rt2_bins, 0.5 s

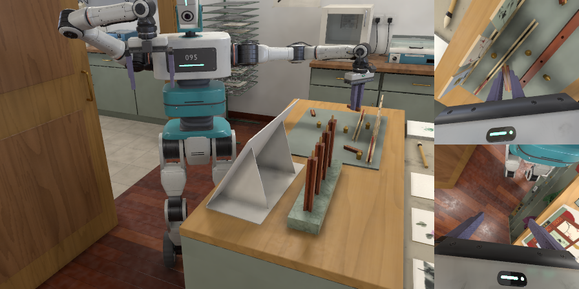R 346 -136 328, 0 0 -100, 0 100 0, 128. L 55 747 106, 1 1 -100, 34 -94 -1, 19. Base. Camera 1600 50 663, -91 3 -42, 4 100 -3

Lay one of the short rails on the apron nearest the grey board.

0 128 128 128 128 128 128 0 213 100 168 130 124 94 255 128 128 128
